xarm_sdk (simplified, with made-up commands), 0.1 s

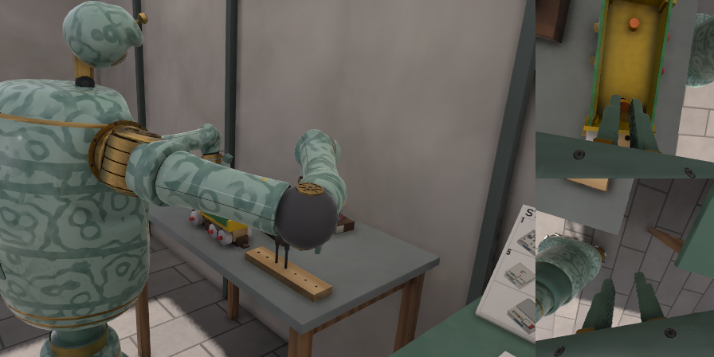R 400 -331 221, 0 0 -100, 50 -86 0, 26. L 544 260 111, -2 -30 -95, -99 10 -1, 13. Base. Camera -242 -958 658, 60 73 -31, 78 -62 4
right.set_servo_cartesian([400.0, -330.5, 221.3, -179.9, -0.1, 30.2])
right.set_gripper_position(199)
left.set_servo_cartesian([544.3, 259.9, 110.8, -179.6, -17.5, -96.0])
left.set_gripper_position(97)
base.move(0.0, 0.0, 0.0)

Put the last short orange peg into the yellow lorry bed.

left.set_servo_cartesian([544.1, 258.5, 106.3, -179.1, -17.2, -96.2])
left.set_gripper_position(0)
base.move(-0.1, 0.0, 0.0)
